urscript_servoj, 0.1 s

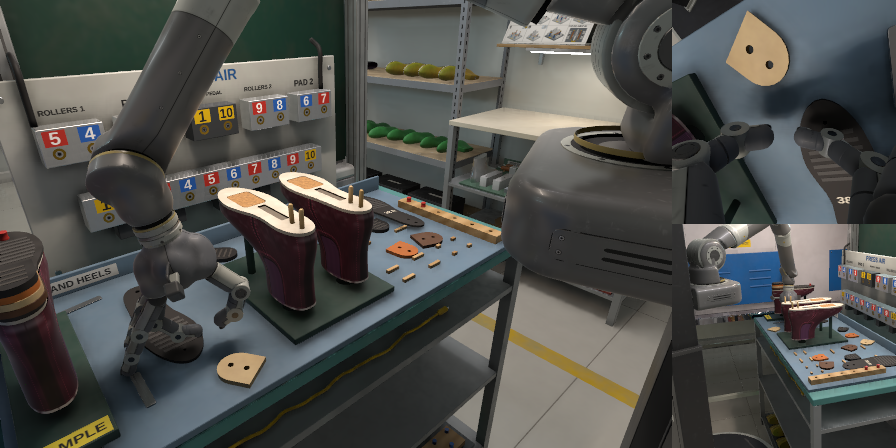R joints -8 61 20 89 -47 57 -17, 565 180 43, -16 -17 -97, 67 71 -23, 20, tips 0 -23 157, 30 122 159, 0 21 160, -30 125 157. Torso joints 849. Base. Camera 108 547 479, 47 -78 -42, -86 -51 -2
servoj([-0.1388, 1.0617, 0.3520, 1.5567, -0.8248, 1.0015, -0.3004])
rq_move(222)
set_thumb([0.000, -0.023, 0.157])
set_index([0.030, 0.122, 0.159])
set_middle([0.000, 0.021, 0.160])
set_ring([-0.030, 0.125, 0.157])
set_torso([0.849])
set_base([0.000, 0.000, 0.0000])

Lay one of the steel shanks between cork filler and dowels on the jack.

servoj([-0.1555, 1.0412, 0.3522, 1.6114, -0.8200, 0.9746, -0.2578])
rq_move(221)
set_thumb([0.000, -0.022, 0.157])
set_index([0.030, 0.125, 0.155])
set_ring([-0.030, 0.124, 0.157])
set_base([0.000, 0.000, -0.0001])
